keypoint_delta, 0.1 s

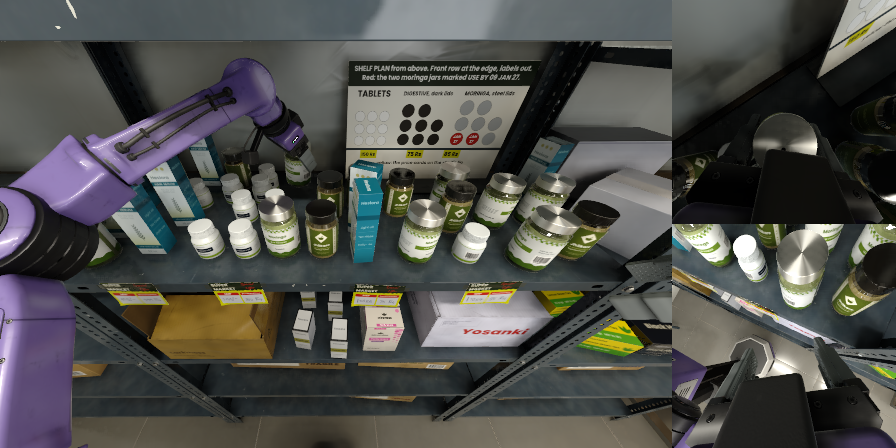R 393 251 170, -31 85 43, 81 0 58, 82. L -89 234 536, 25 81 53, 73 20 -65, 65. Base. Head 0 40. Camera 1552, 0 64 77, 100 0 0

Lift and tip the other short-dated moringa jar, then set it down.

R500500499500500501500500501 L497493446488498517533465523 B500500500
